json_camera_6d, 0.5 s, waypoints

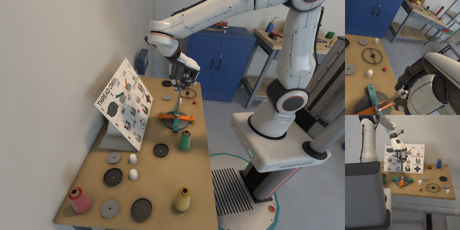R 35 -138 813, -8 74 67, 78 -37 50, 15, tips 22 48 176, 33 83 178, 9 86 178, -14 61 79, -31 59 72. Base. Camera 666, 8 -74 -66
{"arm": {"position": [0.035, -0.138, 0.813], "rotation": [-0.619, -0.565, 0.545, 0.781, -0.371, 0.503], "gripper": 0.015, "thumb": [0.022, 0.048, 0.176], "index": [0.033, 0.083, 0.178], "middle": [0.009, 0.086, 0.178], "ring": [-0.014, 0.061, 0.079], "little": [-0.031, 0.059, 0.072]}, "base": [0.000, 0.000, 0.000]}

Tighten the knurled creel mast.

{"arm": {"position": [0.035, -0.139, 0.812], "rotation": [-0.126, -0.668, 0.733, 0.989, -0.028, 0.144], "gripper": 0.000, "thumb": [0.021, 0.070, 0.168], "index": [0.031, 0.074, 0.173], "middle": [0.008, 0.072, 0.171], "ring": [-0.015, 0.061, 0.079], "little": [-0.031, 0.059, 0.072]}, "base": [0.000, 0.000, 0.000]}
